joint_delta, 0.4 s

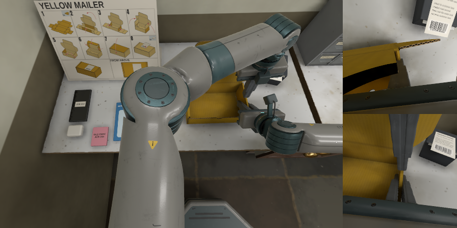R joints 67 27 -92 112 21 -84 89, 672 -67 33, 71 2 -70, 2 -100 0, 9. L joints 88 4 -97 64 97 -78 60, 688 -65 89, -4 -12 -99, 2 -99 12, 0. Torso joints 688. Base. Camera 383 211 636, 38 1 -92, -1 -100 -1

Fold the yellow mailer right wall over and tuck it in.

R495499500491498508499499 L478492495477491511485500 T499 B500500500
